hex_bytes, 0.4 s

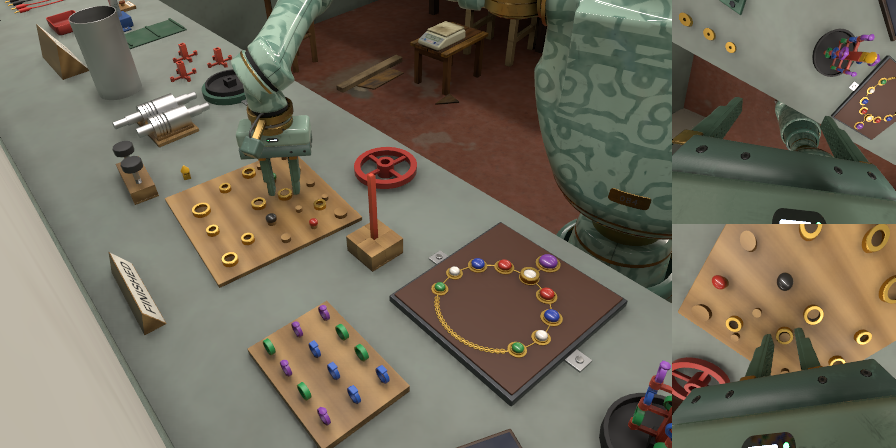R -135 559 737, 0 100 -1, -100 0 1, 30. L 437 363 289, 0 100 0, -82 0 57, 110. Base. Camera 1450, -6 66 75, 100 8 0

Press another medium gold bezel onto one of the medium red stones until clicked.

7F9803850800800800B95800800800800800800000800800800
